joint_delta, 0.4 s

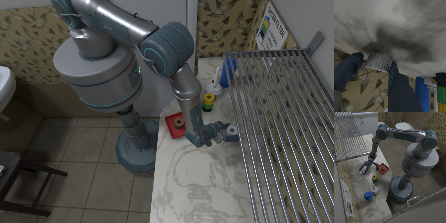R joints 34 87 81 -80 -53 13, 624 -167 26, 65 50 -57, -61 79 0, 64. Torso joints 444. Camera 436 -597 798, -14 55 -83, 99 10 -10

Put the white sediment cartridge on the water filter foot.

R499501497499501503460
